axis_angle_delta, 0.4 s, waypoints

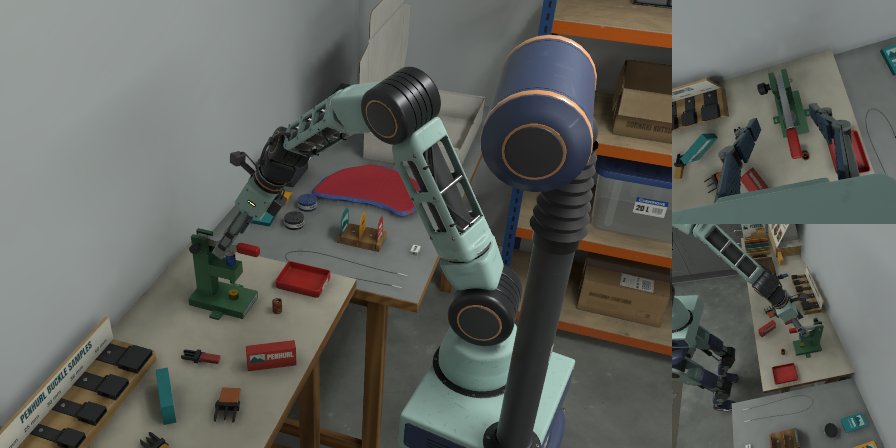R 606 -77 194, 50 9 -86, 16 -99 -1, 86. Base. Camera -209 946 1121, 40 -72 -57, -87 -49 1

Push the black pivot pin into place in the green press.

position: 5.8 1.2 -1.4; rotation: -0.01 -0.98 -0.18 0.3
base: 0.0 0.0 0.0
